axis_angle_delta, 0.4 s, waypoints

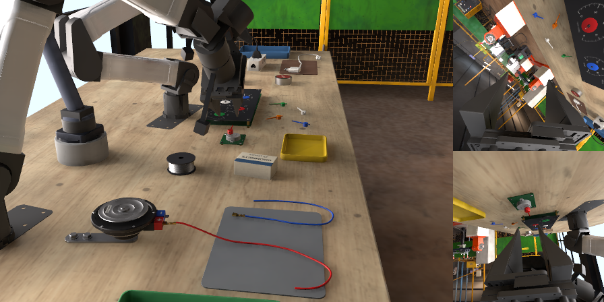R 252 158 73, -8 73 -68, -99 -16 -5, 35. L 218 350 168, 85 31 -43, -53 59 -61, 75. Camera 583 -706 369, -33 86 -38, 93 36 -1

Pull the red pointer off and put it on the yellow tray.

right position: 0.0 0.9 -1.2; rotation: -0.43 -0.33 0.84 2.6
